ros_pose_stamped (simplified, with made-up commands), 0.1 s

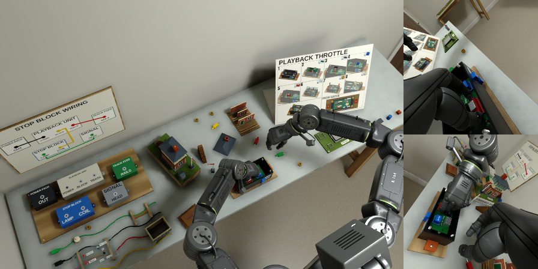R 500 -269 1000, -1 -1 -100, 50 86 -2, 8, tips 13 25 104, 13 54 105, 5 36 63, -8 34 56, -17 33 50. L 486 -146 897, 0 2 -100, 19 98 2, 11, tips 13 -22 104, 13 -54 105, 6 -38 52, -8 -34 48, -18 -34 43. Base. Camera 187 369 2256, 37 -32 -87, -63 -78 2
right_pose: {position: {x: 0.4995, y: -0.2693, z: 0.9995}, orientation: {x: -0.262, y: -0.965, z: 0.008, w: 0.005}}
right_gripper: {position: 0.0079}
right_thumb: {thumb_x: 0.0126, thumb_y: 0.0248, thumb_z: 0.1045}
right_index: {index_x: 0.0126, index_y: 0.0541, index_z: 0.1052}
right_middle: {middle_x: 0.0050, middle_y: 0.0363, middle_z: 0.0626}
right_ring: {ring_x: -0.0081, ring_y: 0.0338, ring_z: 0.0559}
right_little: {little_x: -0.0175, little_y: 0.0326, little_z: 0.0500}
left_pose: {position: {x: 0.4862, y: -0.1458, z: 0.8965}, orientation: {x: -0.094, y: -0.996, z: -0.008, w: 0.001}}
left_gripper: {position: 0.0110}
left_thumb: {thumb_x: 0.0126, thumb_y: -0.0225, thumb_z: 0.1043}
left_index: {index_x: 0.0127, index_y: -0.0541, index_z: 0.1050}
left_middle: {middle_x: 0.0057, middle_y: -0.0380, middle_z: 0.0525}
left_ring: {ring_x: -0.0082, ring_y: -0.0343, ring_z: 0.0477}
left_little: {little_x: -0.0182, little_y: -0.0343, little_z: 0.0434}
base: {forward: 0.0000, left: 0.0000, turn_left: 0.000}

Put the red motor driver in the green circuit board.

right_pose: {position: {x: 0.4998, y: -0.2692, z: 0.9995}, orientation: {x: -0.262, y: -0.965, z: 0.008, w: 0.006}}
right_thumb: {thumb_x: 0.0127, thumb_y: 0.0248, thumb_z: 0.1045}
right_index: {index_x: 0.0123, index_y: 0.0540, index_z: 0.1053}
right_middle: {middle_x: 0.0049, middle_y: 0.0362, middle_z: 0.0624}
right_ring: {ring_x: -0.0082, ring_y: 0.0338, ring_z: 0.0553}
right_little: {little_x: -0.0179, little_y: 0.0325, little_z: 0.0494}
left_pose: {position: {x: 0.4862, y: -0.1454, z: 0.8952}, orientation: {x: -0.094, y: -0.996, z: -0.009, w: 0.001}}
left_gripper: {position: 0.0128}
left_thumb: {thumb_x: 0.0126, thumb_y: -0.0215, thumb_z: 0.1043}
left_index: {index_x: 0.0126, index_y: -0.0560, index_z: 0.1052}
left_middle: {middle_x: 0.0057, middle_y: -0.0380, middle_z: 0.0524}
left_ring: {ring_x: -0.0083, ring_y: -0.0344, ring_z: 0.0474}
left_little: {little_x: -0.0179, little_y: -0.0343, little_z: 0.0434}
base: {forward: 0.0002, left: -0.0001, turn_left: 0.000}
